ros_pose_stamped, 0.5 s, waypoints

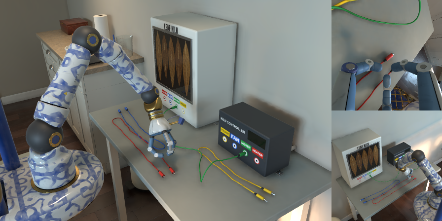R 465 -67 49, -6 -58 -81, -89 -34 31, 23, tips 0 -19 133, 17 10 132, -17 10 132. Base. Camera -9 -946 758, 42 78 -46, 87 -50 -5
pose: {position: {x: 0.4646, y: -0.0670, z: 0.0494}, orientation: {x: 0.808, y: -0.502, z: 0.136, w: 0.275}}
gripper: {position: 0.0230}
thumb: {thumb_x: 0.0000, thumb_y: -0.0195, thumb_z: 0.1328}
index: {index_x: 0.0167, index_y: 0.0097, index_z: 0.1325}
middle: {middle_x: -0.0169, middle_y: 0.0101, middle_z: 0.1325}
base: {forward: 0.0000, left: 0.0000, turn_left: 0.000}

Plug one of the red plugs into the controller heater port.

pose: {position: {x: 0.4608, y: -0.0965, z: 0.0125}, orientation: {x: 0.795, y: -0.526, z: 0.128, w: 0.274}}
gripper: {position: 0.0229}
thumb: {thumb_x: 0.0000, thumb_y: -0.0190, thumb_z: 0.1334}
index: {index_x: 0.0166, index_y: 0.0097, index_z: 0.1325}
middle: {middle_x: -0.0169, middle_y: 0.0100, middle_z: 0.1326}
